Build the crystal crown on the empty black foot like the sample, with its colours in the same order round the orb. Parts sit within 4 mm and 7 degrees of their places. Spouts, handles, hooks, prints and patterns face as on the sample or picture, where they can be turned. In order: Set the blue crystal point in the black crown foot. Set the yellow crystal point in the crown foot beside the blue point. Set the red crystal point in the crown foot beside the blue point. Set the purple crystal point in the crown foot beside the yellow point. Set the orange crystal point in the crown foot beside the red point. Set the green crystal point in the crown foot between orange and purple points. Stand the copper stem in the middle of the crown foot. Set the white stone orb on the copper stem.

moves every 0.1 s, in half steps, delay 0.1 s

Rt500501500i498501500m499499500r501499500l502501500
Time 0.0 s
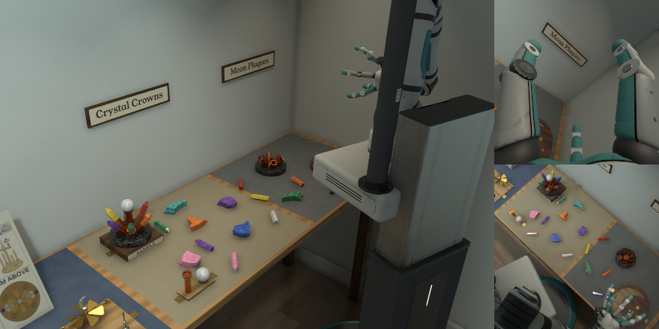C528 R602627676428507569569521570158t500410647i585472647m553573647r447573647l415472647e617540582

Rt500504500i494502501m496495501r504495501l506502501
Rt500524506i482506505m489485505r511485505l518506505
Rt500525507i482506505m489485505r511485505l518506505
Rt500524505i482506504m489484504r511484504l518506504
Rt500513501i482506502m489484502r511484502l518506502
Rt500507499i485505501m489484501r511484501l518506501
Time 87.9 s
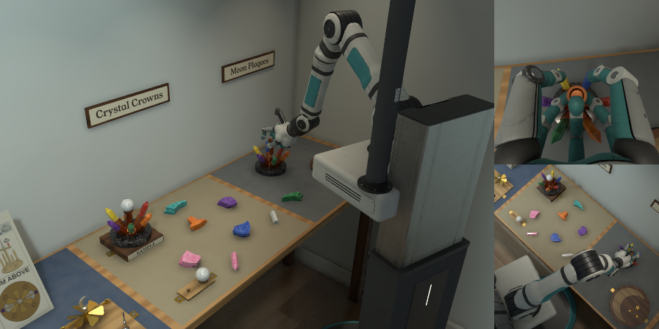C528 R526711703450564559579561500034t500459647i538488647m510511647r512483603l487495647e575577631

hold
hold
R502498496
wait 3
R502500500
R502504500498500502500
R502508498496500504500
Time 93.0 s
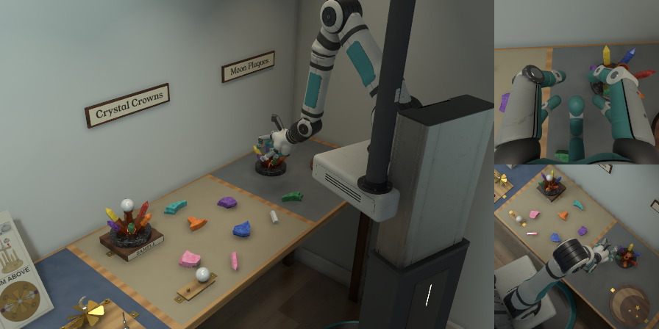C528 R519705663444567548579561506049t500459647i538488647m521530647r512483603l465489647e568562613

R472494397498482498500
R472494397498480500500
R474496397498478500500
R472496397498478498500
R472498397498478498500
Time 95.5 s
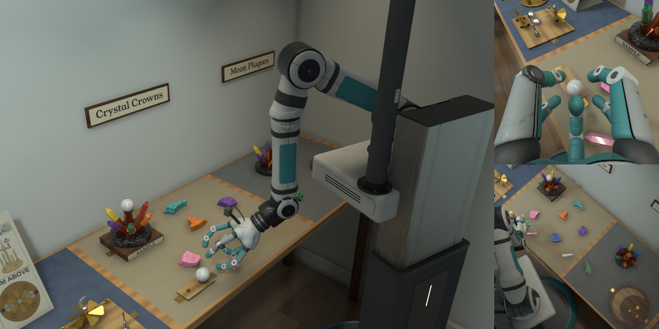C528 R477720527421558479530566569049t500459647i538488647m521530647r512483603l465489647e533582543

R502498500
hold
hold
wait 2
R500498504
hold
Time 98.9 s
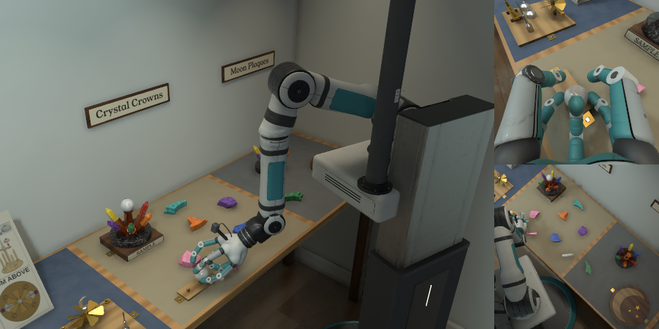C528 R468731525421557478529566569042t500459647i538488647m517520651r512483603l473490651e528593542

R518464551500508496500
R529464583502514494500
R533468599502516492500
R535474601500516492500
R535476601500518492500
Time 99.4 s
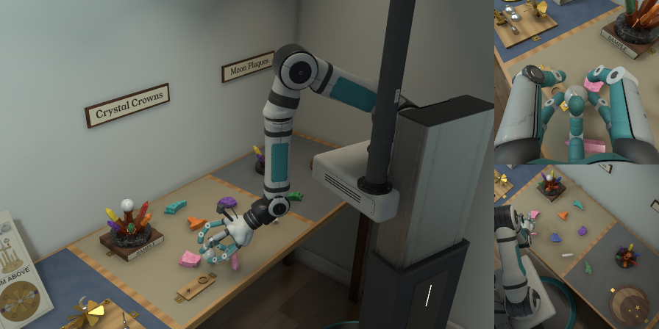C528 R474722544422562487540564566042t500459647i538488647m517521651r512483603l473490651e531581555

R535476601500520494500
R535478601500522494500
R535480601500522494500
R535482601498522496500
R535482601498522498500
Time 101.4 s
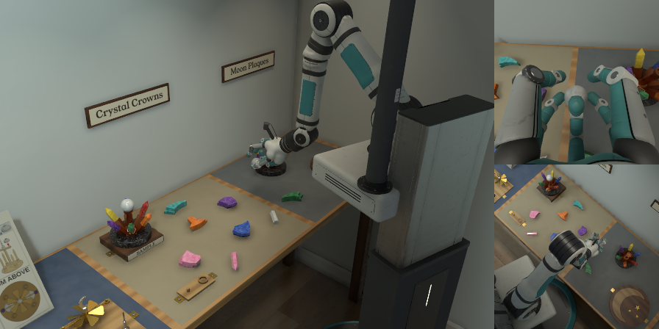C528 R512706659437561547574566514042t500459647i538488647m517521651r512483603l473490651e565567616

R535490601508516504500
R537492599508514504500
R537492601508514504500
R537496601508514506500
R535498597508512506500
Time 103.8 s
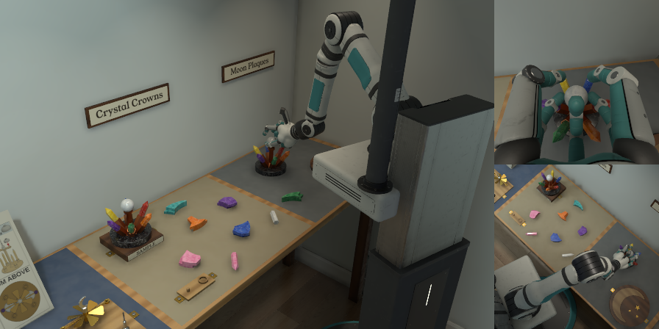C528 R527707702444552565572569507042t500459647i538488647m517521651r512483603l473490651e576578632

R502506498
R502502498
hold
R502498500
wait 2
Rm505507500l495498500
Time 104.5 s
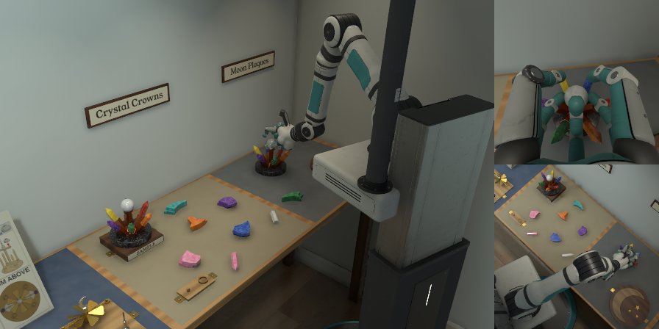C528 R527709702444552565572569507042t500459647i538488647m517521651r512483603l473490651e575580633

Rm505507499l491497500
Rl492498499
Rm504506499l493498499
Rm501503499l498500498
Rm500502498l499500498
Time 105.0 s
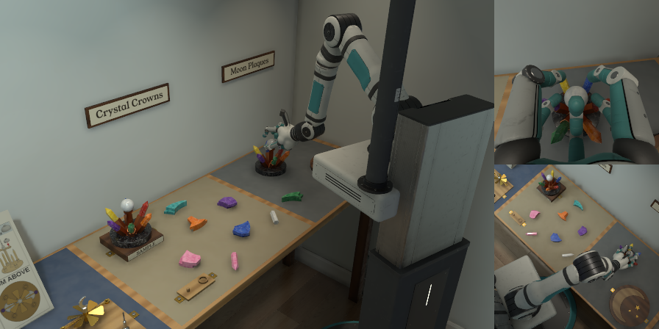C528 R527709702444552565572569507048t500459647i538488647m522528650r512483603l465488650e575579633

Rm499501498l500501498
Rl500501498
Rm500501499
Rl500500499
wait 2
R510482488
R521462477
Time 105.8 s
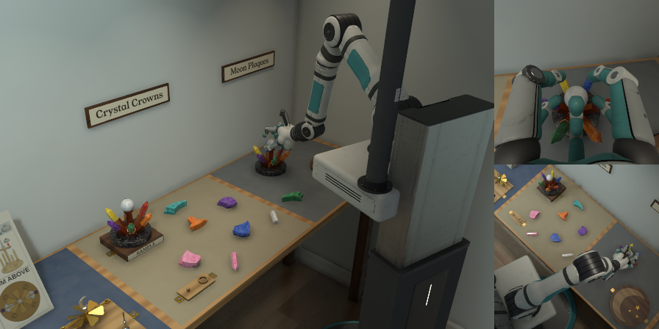C528 R528708701444552565572569507049t500459647i538488647m522529647r512483603l466489647e576578633

R529442467
R535432461
R537430459
R535436463
R527448471
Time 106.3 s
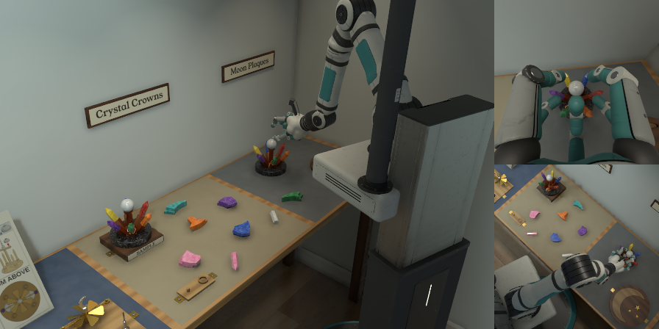C528 R537691691444552565572569507049t500459647i538488647m522529647r512483603l465489647e584561621

R521460477
R512478488
hold
R502498500
hold
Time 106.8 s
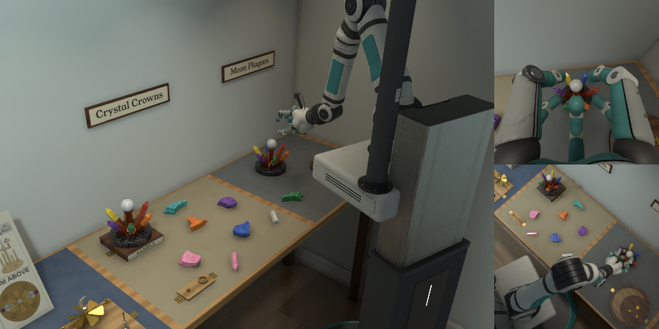C528 R539686688444552565572569507049t500459647i538488647m522529647r512483603l465489647e587557616

hold
R502498498
hold
hold
hold
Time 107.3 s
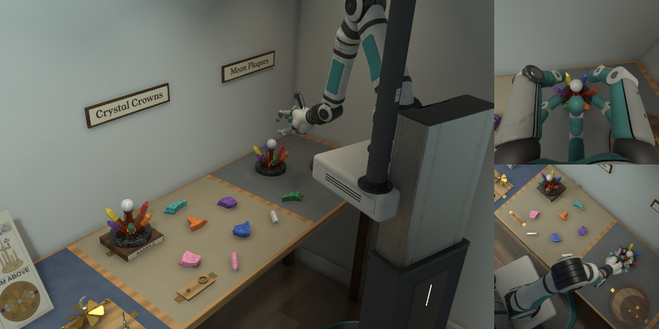C528 R539685688444552565572569507049t500459647i538488647m522529647r512483603l465489647e587557616

hold
hold
hold
hold
hold
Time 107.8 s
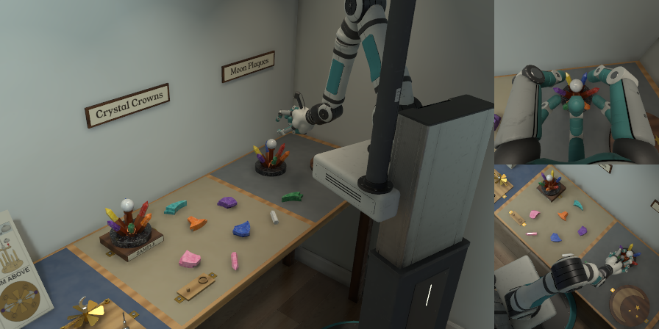C528 R539685688444552565572569507049t500459647i538488647m522529647r512483603l465489647e587557616

done
